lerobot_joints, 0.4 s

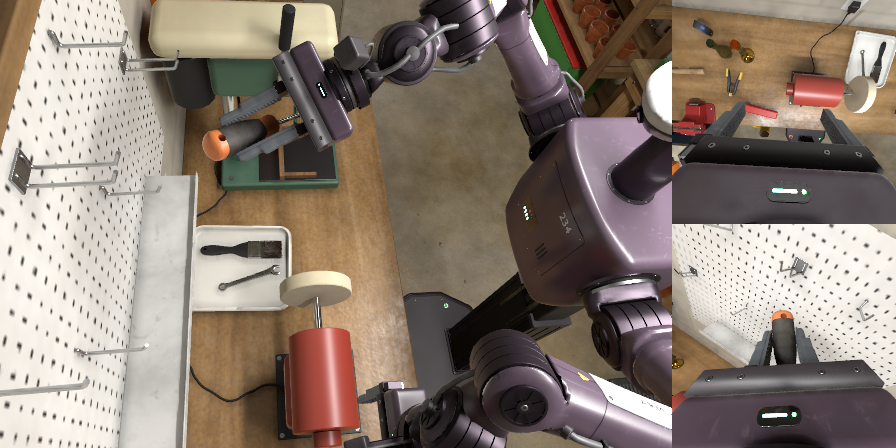R joints 138 16 -97 69 -56 -4 -74, 671 18 1673, 90 30 -32, 42 -80 43, 33. L joints 163 42 -147 93 -78 38 124, 512 347 1427, 26 0 -97, 0 -100 0, 110. Torso joints 930. Camera 639 366 2122, -14 -45 -88, -99 9 11
{"right_j1.pos": 138.4, "right_j2.pos": 15.8, "right_j3.pos": -96.6, "right_j4.pos": 69.0, "right_j5.pos": -56.4, "right_j6.pos": -4.0, "right_j7.pos": -74.0, "right_grip.pos": 30, "left_j1.pos": 163.3, "left_j2.pos": 42.5, "left_j3.pos": -146.6, "left_j4.pos": 93.2, "left_j5.pos": -78.3, "left_j6.pos": 38.0, "left_j7.pos": 123.8, "left_grip.pos": 100, "t1.pos": 930.2}

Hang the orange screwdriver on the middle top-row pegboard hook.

{"right_j1.pos": 136.5, "right_j2.pos": 1.3, "right_j3.pos": -98.4, "right_j4.pos": 43.3, "right_j5.pos": -50.7, "right_j6.pos": -1.7, "right_j7.pos": -77.9, "right_grip.pos": 0, "left_j1.pos": 163.3, "left_j2.pos": 42.5, "left_j3.pos": -146.6, "left_j4.pos": 93.2, "left_j5.pos": -78.3, "left_j6.pos": 38.1, "left_j7.pos": 123.8, "left_grip.pos": 100, "t1.pos": 930.2}
